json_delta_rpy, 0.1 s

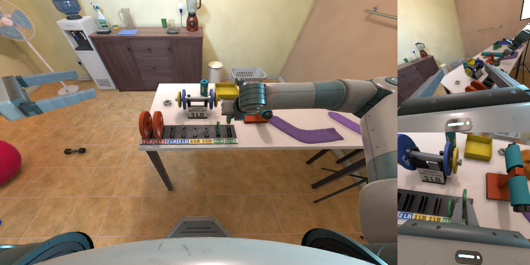R 603 -158 121, 57 0 -82, 0 -100 0, 9. L 510 357 349, 72 -67 -16, -69 -72 -6, 128. Base. Camera 131 0 565, 64 -1 -77, -1 -100 0

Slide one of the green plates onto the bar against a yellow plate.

{"right": {"position": {"x": 5.2, "y": -0.1, "z": -0.3}, "grip": 0.00}}
